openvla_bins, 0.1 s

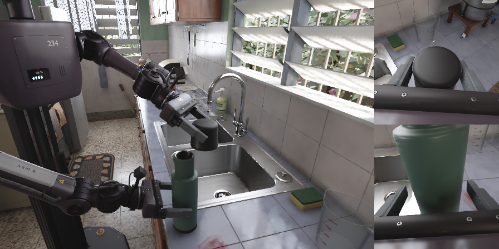R -13 222 662, 94 14 32, 25 38 -89, 100. L 53 17 587, 78 62 -11, -41 36 -84, 71. Camera 569, 0 -92 -40

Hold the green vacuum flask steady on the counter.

132 128 130 128 128 128 232 116 131 126 128 125 127 144
